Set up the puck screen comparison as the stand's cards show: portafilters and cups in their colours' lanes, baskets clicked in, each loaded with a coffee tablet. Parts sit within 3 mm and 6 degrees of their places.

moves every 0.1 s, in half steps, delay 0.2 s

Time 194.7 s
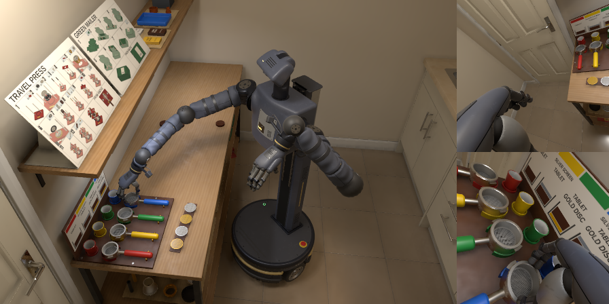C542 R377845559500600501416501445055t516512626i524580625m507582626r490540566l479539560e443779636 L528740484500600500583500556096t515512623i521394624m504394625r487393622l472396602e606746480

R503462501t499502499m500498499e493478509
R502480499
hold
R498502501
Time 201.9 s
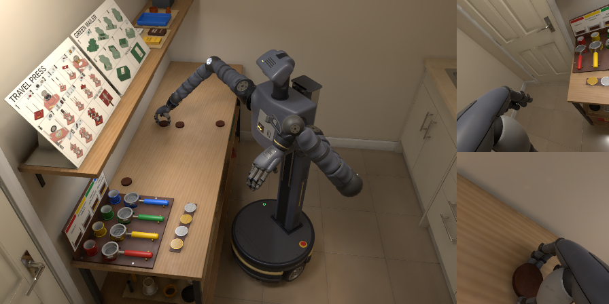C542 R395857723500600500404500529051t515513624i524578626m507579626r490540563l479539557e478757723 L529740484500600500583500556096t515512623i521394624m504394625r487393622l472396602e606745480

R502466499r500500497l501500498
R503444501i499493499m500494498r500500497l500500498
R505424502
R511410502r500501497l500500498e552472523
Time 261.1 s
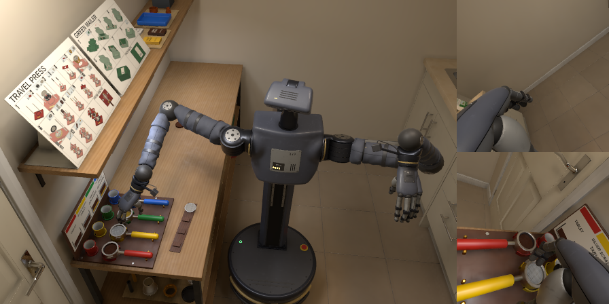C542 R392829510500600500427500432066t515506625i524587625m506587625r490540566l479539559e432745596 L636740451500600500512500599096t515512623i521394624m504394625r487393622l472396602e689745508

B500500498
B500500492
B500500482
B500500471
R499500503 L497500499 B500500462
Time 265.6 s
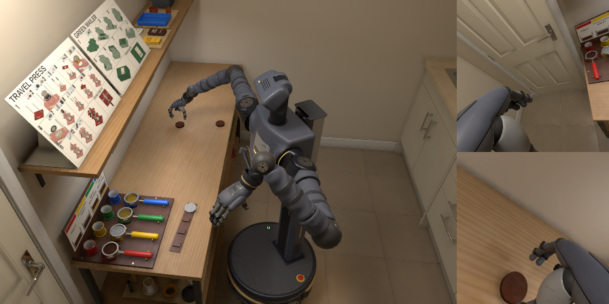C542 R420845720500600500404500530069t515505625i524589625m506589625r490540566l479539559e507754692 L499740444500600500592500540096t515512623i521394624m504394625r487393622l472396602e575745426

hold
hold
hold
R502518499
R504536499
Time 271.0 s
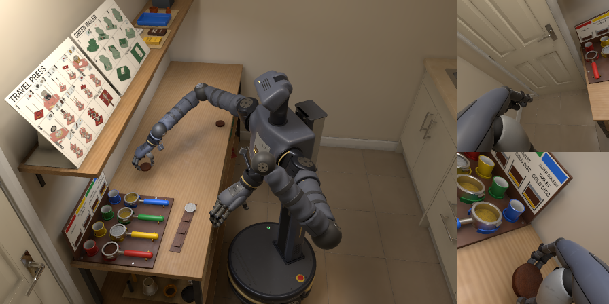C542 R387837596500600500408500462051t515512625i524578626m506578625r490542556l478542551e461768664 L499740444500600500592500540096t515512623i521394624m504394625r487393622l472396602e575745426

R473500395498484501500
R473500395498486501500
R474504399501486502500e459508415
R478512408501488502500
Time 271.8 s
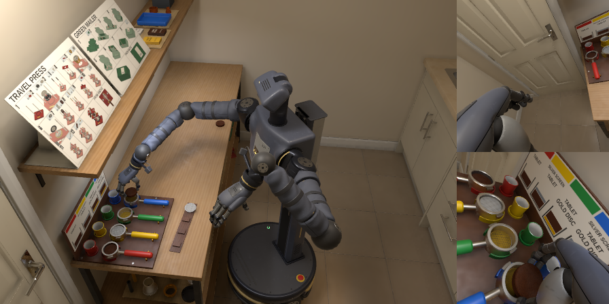C542 R377841558500600500416500446051t515512625i524578626m506578625r490542556l478542551e445774634 L499740443500600500592500540096t515512623i521394624m504394625r487393622l472396602e575745426

hold
hold
hold
hold
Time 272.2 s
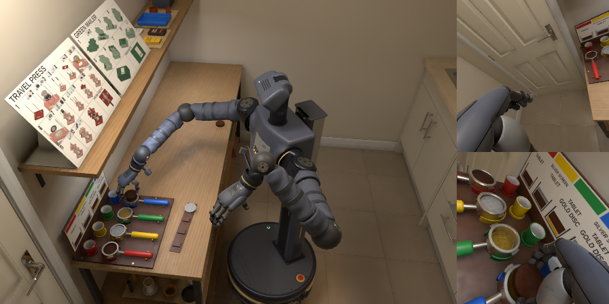C542 R377842558500600500416500445051t515512625i524578626m506578625r490542556l478542551e445775634 L499740444500600500592500540096t515512623i521394624m504394625r487393622l472396602e575745426

hold
hold
R501500502
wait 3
R500506500
R500514500
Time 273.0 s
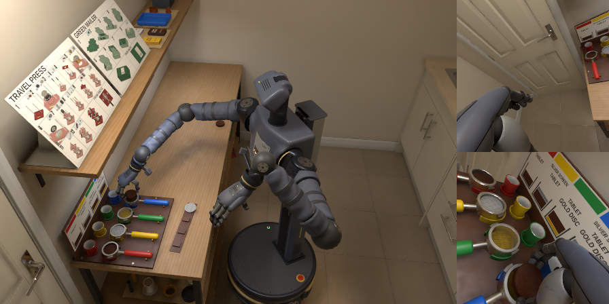C542 R377842558500600500416500446051t515512625i524578626m506578625r490542556l478542551e445775634 L499740444500600500592500540096t515512623i521394624m504394625r487393622l472396602e575745426

R500518500
R498516501
R500510500
hold
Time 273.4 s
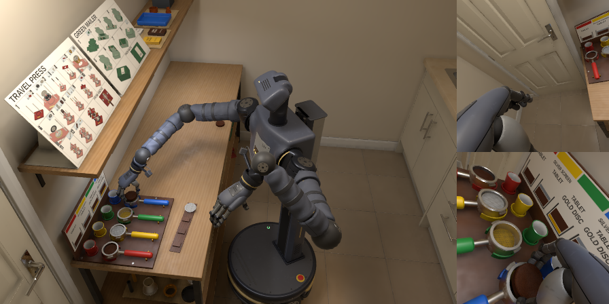C542 R377845558500600500416500446051t515512625i524578626m506578625r490542556l478542551e445777633 L499740444500600500592500540096t515512623i521394624m504394625r487393622l472396602e575745426

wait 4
Rt500506500i500496500m500497500
R500500500t500499500i500499500m500499500
Rt500499500i500502500m500502500
Rt500498500i500503500m500503500
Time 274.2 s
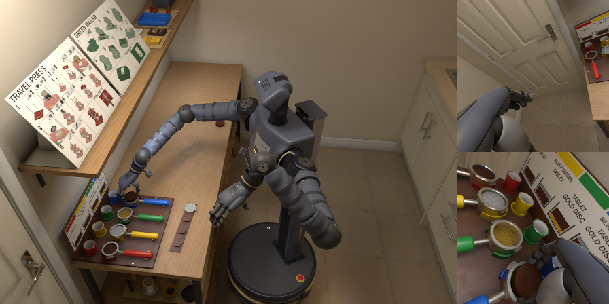C542 R377845558500600500416499446052t515511625i524578626m506578625r490542556l478542551e446777633 L499740444500600500592500540096t515512623i521394624m504394625r487393622l472396602e575745426

Rt500497500i500504500m500505500
Rt500494500i500508500m500510500r500499502l500499501
Rt500496500m500510500r501497503l501497503
Rt500499500r500499506l500499504
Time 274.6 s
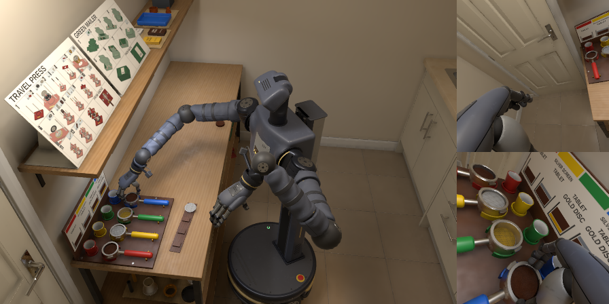C542 R377845558500600500416499446061t515507625i524583626m506583625r490542557l478542551e446777633 L499740444500600500592500540096t515512623i521394624m504394625r487393622l472396602e575745426

Rm500501500l500499503
Rr500499503l501500506
Rr500500502
Rm500499500r500500502
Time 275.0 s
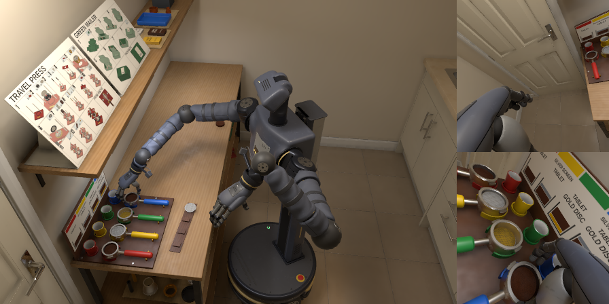C542 R377846558500600500416500446067t515506625i524587626m506588625r490540562l478539556e445777633 L499740444500600500592500540096t515512623i521394624m504394625r487393622l472396602e575745426

R500498500r500501503
Rr500500502
R501496502
R501492502r500500501
R500484500
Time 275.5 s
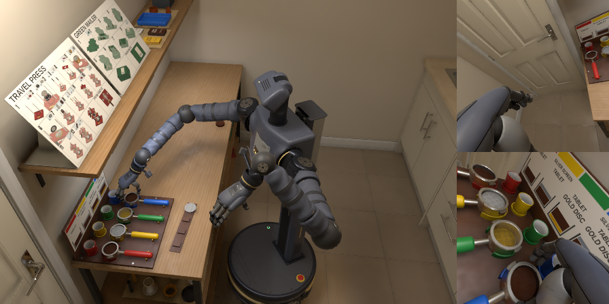C542 R377845558500600500416500445067t515506625i524587626m506588625r490540565l479540559e446777633 L499740444500600500592500540096t515512623i521394624m504394625r487393622l472396602e575745426

R500476500
R500468500
R500466500
R500472500
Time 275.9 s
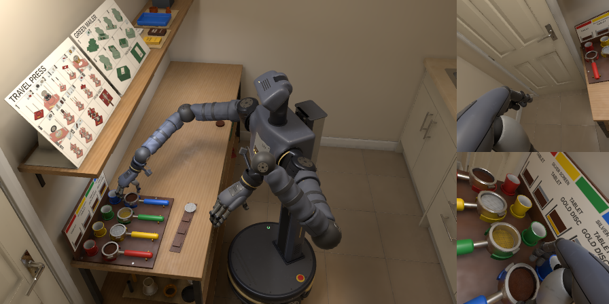C542 R377841558500600500416499446067t515506625i524587626m506588625r490540566l479540559e445775634 L499740444500600500592500540096t515512623i521394624m504394625r487393622l472396602e575745426

hold
hold
hold
R510500515t500499500i500502500m500501500
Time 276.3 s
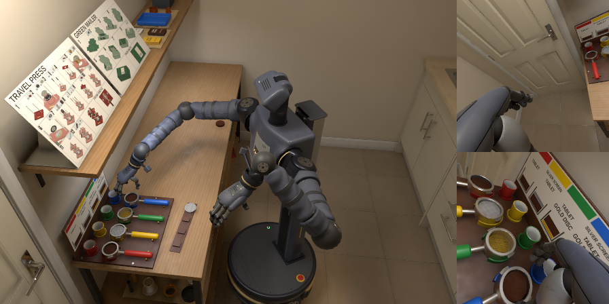C542 R377837558500600500416500446067t515506625i524587626m506588625r490540566l479540559e445773635 L499740444500600500592500540096t515512623i521394624m504394625r487393622l472396602e575745426

R522500534
R537500558i500501500e522486564
R551500577
R559500593
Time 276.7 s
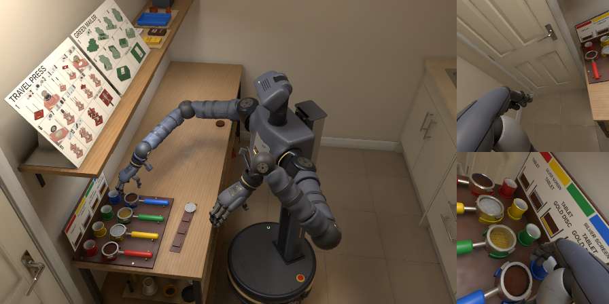C542 R380837563500600500416499445068t515506625i524589626m506588625r490540566l479540559e448772643 L499740443500600500592500540096t515512623i521394624m504394625r487393622l472396602e575745426

R564500600
R564500600
R566500599
R566502601
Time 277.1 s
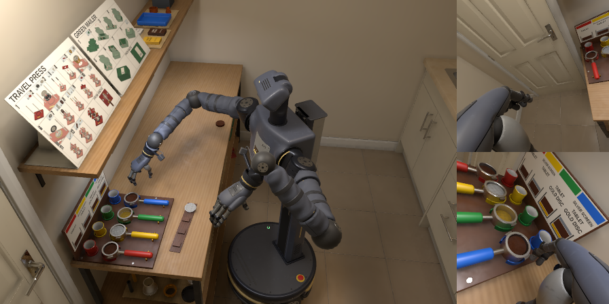C542 R393837583499600499416499446068t515505625i524589626m506588625r490540566l479540559e460769663 L499740444500600500592500540096t515512623i521394624m504394625r487393622l472396602e575745426

R565500602501502497500
R564500600501512497500
R566500599499526498500
R565500597500540500500
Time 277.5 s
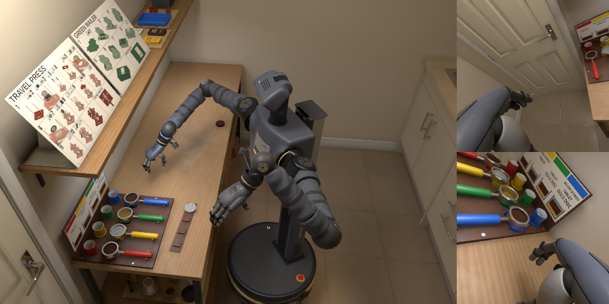C542 R407837605500600500415499447068t515505625i524589626m506588625r490540566l479540559e478762680 L499740444500600500592500540096t515512623i521394624m504394625r487393622l472396602e575745426

R563500598502552499500
R562502594501556497500e574468532
R559502593499556498500e576476526
R558500589500556500500e572476520
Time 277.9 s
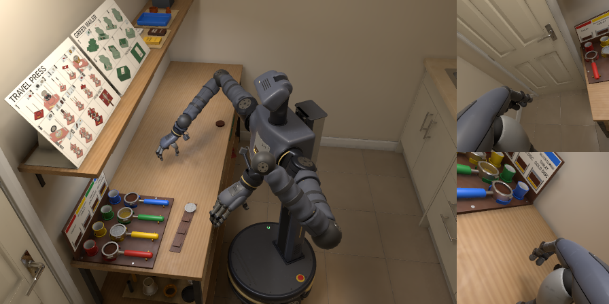C542 R421837627500600500403500477068t515505625i524589626m506588625r490540566l479540559e496754689 L499740444500600500592500540096t515512623i521394624m504394625r487393622l472396602e575745426

R558500589500556500500e564478512
R557500587500556500500
R554500586499556498500
R554500586501556497500
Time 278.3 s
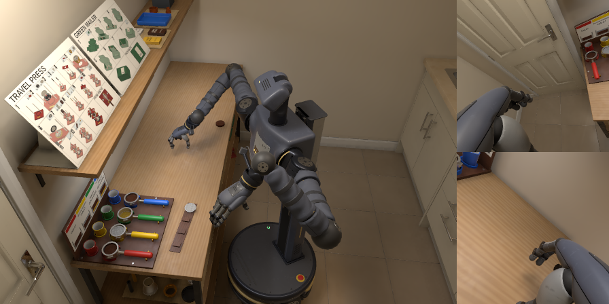C542 R434837646499600500402499519068t515505625i524589626m506588625r490540566l479540559e511749692 L499740444500600500592500540096t515512623i521394624m504394625r487393622l472396602e575745426

R556502586501556497500
R556502584500556500500
R554500584500556500500
R554500584502556499500e549496498
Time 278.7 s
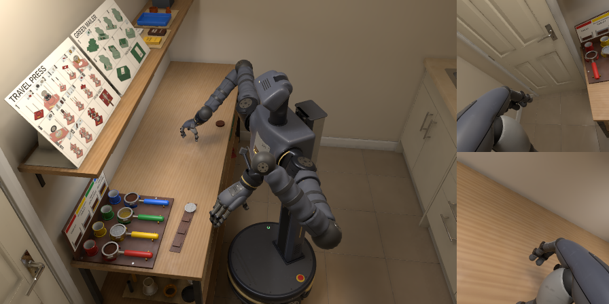C542 R448837667500600499421500562068t515505625i524589626m506588625r490540566l479540559e523745692 L499740444500600500592500540096t515512623i521394624m504394625r487393622l472396602e575745426

R556500586501556497500
R554500586499556498500
R557500587500554500500
R558500589502554499500
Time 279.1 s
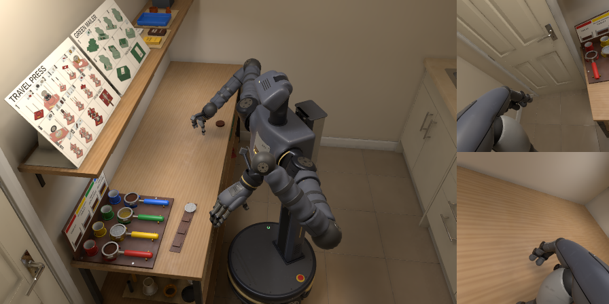C542 R458837683500600499450500586068t515505625i524589626m506588625r490540566l479540559e533744691 L499740444500600500592500540096t515512623i521394624m504394625r487393622l472396602e575745426

R558500591502556499500
R558502591500556500500e526504494
R559508593500554500500e522508496
R557518587499552498500e513512499
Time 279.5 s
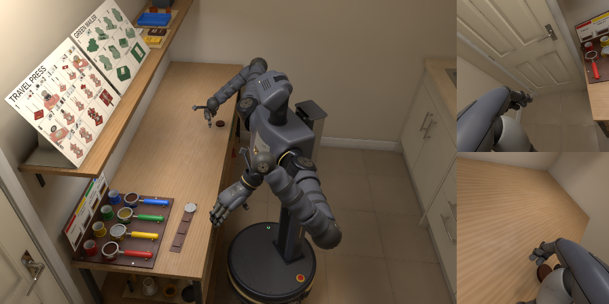C542 R473837705499600500494500600068t515505625i524589626m506588625r490540566l479540559e540743690 L499740444500600500592500540096t515512623i521394624m504394625r487393622l472396602e575745426

R552526579501546497500
R533532554502530499500
R514532527502516499500
R505520509
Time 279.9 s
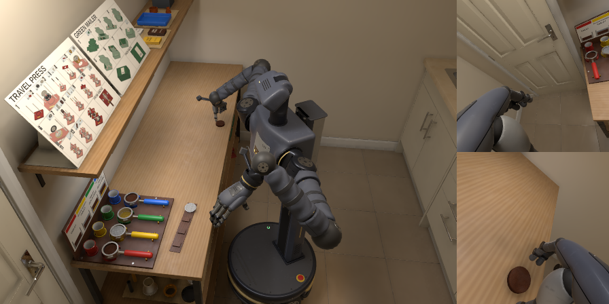C542 R483841721500600500525500597068t515505625i524589626m506588625r490540566l479540559e541746690 L499740444500600500592500540096t515512623i521394624m504394625r487393622l472396602e575745426

hold
hold
hold
hold
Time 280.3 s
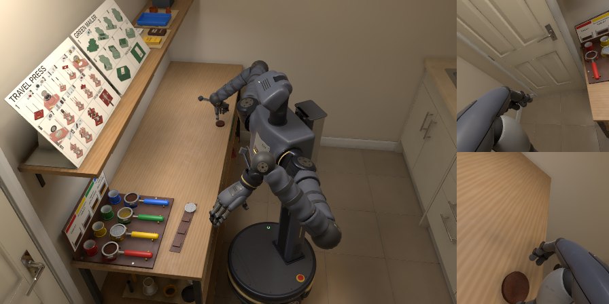C542 R484845723500600500529500596068t515505625i524589626m506588625r490540566l479540559e540747691 L499740444500600500592500540096t515512623i521394624m504394625r487393622l472396602e575745426

hold
R502518499
R504536499
R502546499
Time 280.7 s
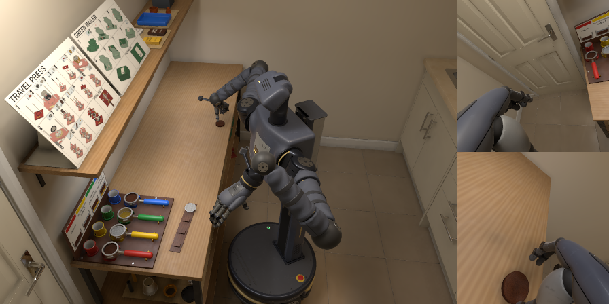C542 R484847723500600500529500596068t515505625i524589626m506588625r490540566l479540559e539747691 L499740444500600500592500540096t515512623i521394624m504394625r487393622l472396602e575745426

R500548500
R498538501
R500524500
hold
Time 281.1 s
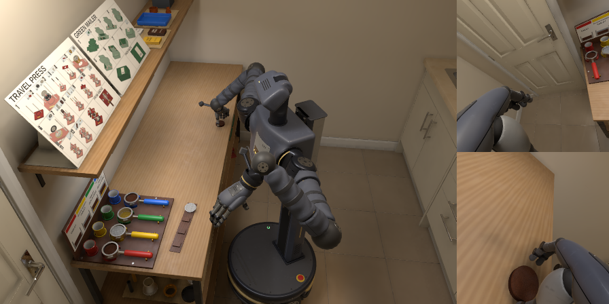C542 R484857723500600500529500596068t515505625i524589626m506588625r490540566l479540559e534751692 L499740444500600500592500540096t515512623i521394624m504394625r487393622l472396602e575745426

R500502500
hold
hold
Rt500503500i500497500m500496500 L500500500
Ri500496500m500495500
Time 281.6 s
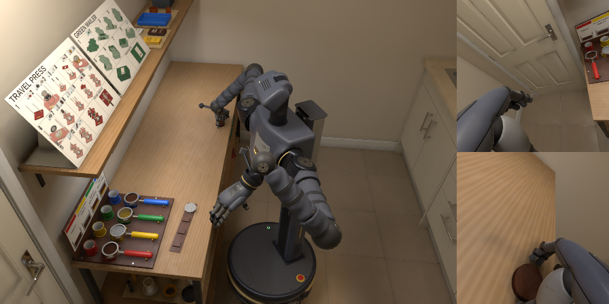C542 R485857723500600500529500596068t515505625i524589626m506588625r490540566l479540559e533752692 L499740444500600500592500540096t515512623i521394624m504394625r487393622l472396602e575745426

Rt500504500i500496500m500495500
Rt500503500i500496500m500495500
Rt500503500i500496500m500495500
Rt500503500i500496500m500495500
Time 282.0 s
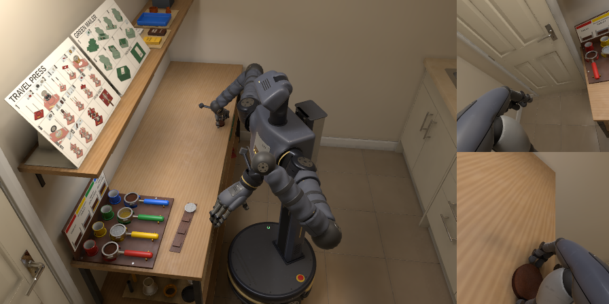C542 R485857722500600500529500596060t515509625i524584626m506583625r490540566l479540559e533752692 L499740444500600500592500540096t515512623i521394624m504394625r487393622l472396602e575745426

Rt500504500i500495500m500495500
Ri500495500m500495500
Rt500499500i500495500m500501500
Rt500501500i500499500m500499500
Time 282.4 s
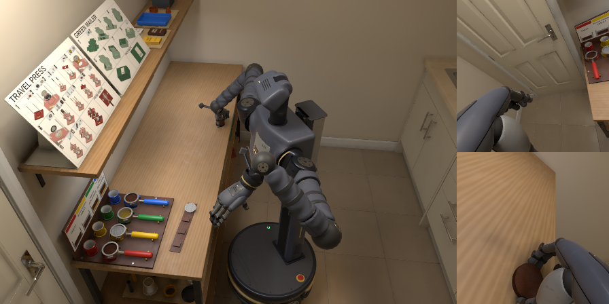C542 R485857723500600500529500596053t515511625i524579626m506578626r490540566l479540559e533752692 L499740444500600500592500540096t515512623i521394624m504394625r487393622l472396602e575745426

Rt500506499i500499499m500497499r500500499l500500499
Rt500512499i499497499m500494499r500500497l500500497
R500498500t500513499i499495500
R500488500i499494500m500494499r500500497
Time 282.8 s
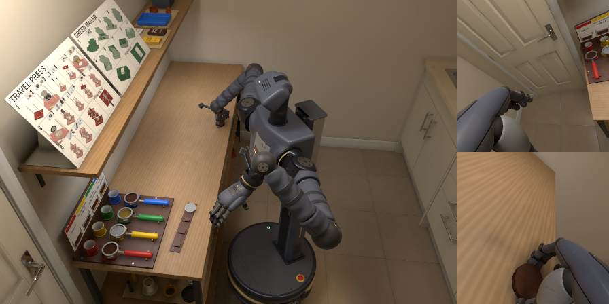C542 R485857723500600500529500596052t515511624i524578625m506578625r490540565l479540558e533752692 L499740444500600500592500540096t515512623i521394624m504394625r487393622l472396602e575745426

R499476498t501512499i500493499m500493498r500500497l501500498
R497454493498492501500l501501498e534484493
R491436482498484501500r500500497l501501498
R478430459500478500500r500500497l500500498
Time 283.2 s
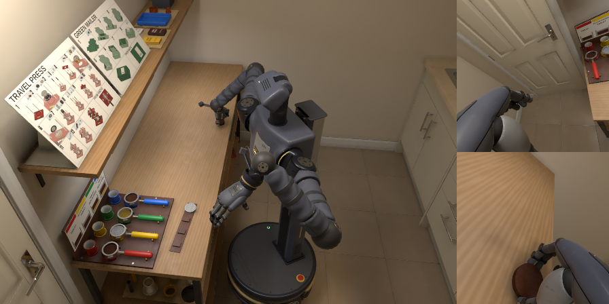C542 R484852722500600500527500596051t515512624i524578625m506577625r490540561l479540555e537750692 L499740444500600500592500540096t515512623i521394624m504394625r487393622l472396602e575745426

R462436435500472500500
R451452418500468500500r500501497l500500498
R446472409500466500500
R445488406500466500500
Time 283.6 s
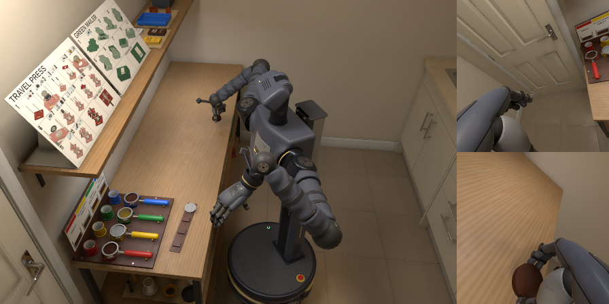C542 R477838709500600500507500600051t515512624i524577625m506577625r490540558l479540553e540743690 L499740443500600500592500540096t515512623i521394624m504394625r487393622l472396602e575745426

R445496406500468500500m500494499r499501499l500501499e459514509
R444498404498466501500
R444500404498466501500
R446500403500466500500r500502499l500501499
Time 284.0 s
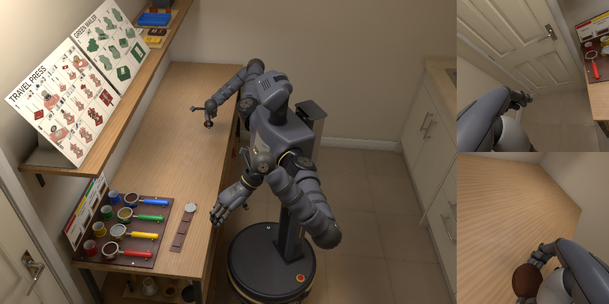C542 R465837689500600500482500598051t515512624i524578625m506577625r490541557l478541552e532745692 L499740444500600500592500540096t515512623i521394624m504394625r487393622l472396602e575745426

R444500404500464500500
R442500404500464500500
R444500404500464500500
R444500404498464501500
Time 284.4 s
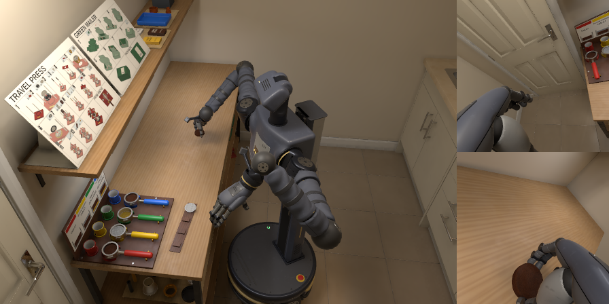C542 R451837665500600500454500589051t515512624i524578625m506577625r490543556l478542551e516750693 L499740444500600500592500540096t515512623i521394624m504394625r487393622l472396602e575745426

R446500405498464501500
R444500404498464501500
R444500404500462500500
R444500404500462500500
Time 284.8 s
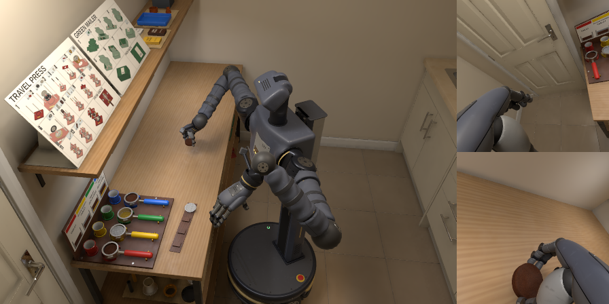C542 R439837644500600500431500573051t515512624i524578625m506577625r490543556l478542551e498755689 L499740444500600500592500540096t515512623i521394624m504394625r487393622l472396602e575745426

R446500403498464501500
R445500406498464501500
R445498406501462502500e428516457
R444498404501462502500
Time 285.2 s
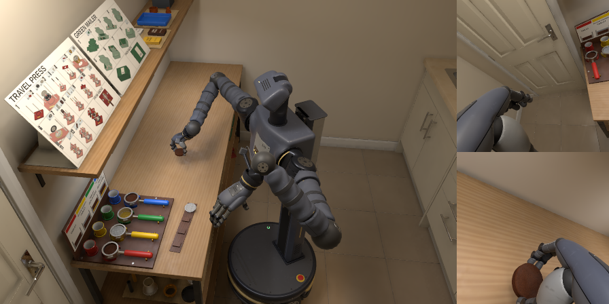C542 R428837626501600500416501554051t515512624i524578625m506577625r490543556l478542551e481761682 L499740444500600500592500540096t515512623i521394624m504394625r487393622l472396602e575745426

R444498404498464501500
R446500405498464501500
R446500405500464500500
R444500404500464500500
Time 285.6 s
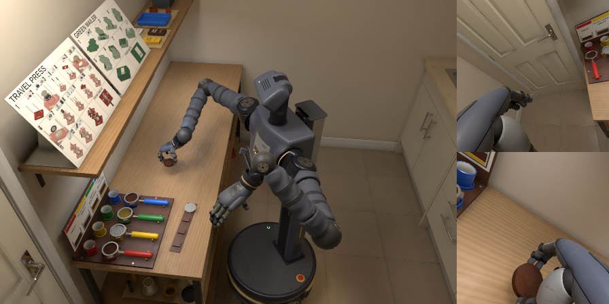C542 R416837605500600500404500528051t515512624i524578625m506577625r490543556l478542551e467764671 L499740444500600500592500540096t515512623i521394624m504394625r487393622l472396602e575745426

R444498404498464501500e449504438
R446498405498464501500
R445498406499466503500
R444500404499466503500
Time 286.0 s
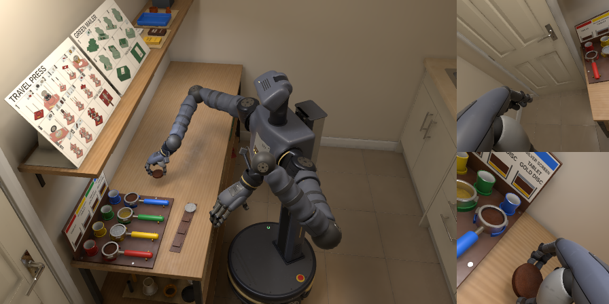C542 R402837581501600500400501498051t515512624i524578625m506577625r490543556l478542551e455766657 L499740444500600500592500540096t515512623i521394624m504394625r487393622l472396602e575745426

R444500404500466500500
R445500406500466500500e464498422
R445498406498468501500
R445498406498468501500
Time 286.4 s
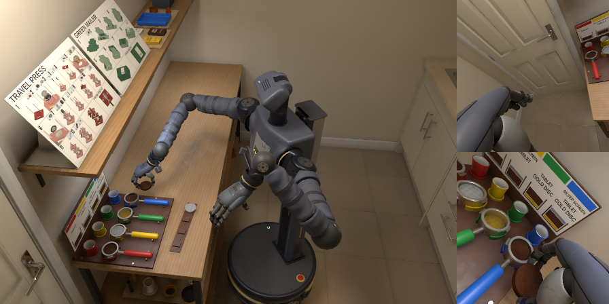C542 R391837563501600501403501476051t515512624i524578625m506577625r490543556l478542551e446767641 L499740444500600500592500540096t515512623i521394624m504394625r487393622l472396602e575746426

R445500406499468503500
R448508409499470503500
R451514416498474501500
R464522441498482501500
